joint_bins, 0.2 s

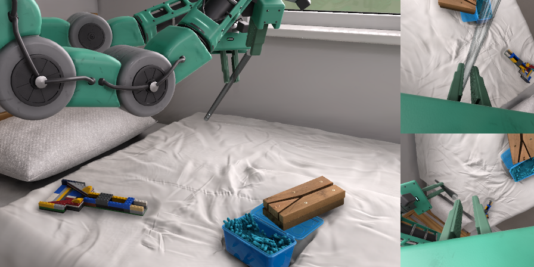R joints -18 13 53 65 136 159 150, 497 24 446, 6 42 -90, -12 -90 -43, 22. L joints 5 2 73 33 147 147 27, 524 185 335, -6 -42 -91, -99 13 0, 15. Torso joints 364. Base. Camera 53 -827 595, 33 88 -34, 94 -35 0

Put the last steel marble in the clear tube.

137 115 144 125 119 140 110 96 128 128 128 128 128 128 128 0 128 128 128 128
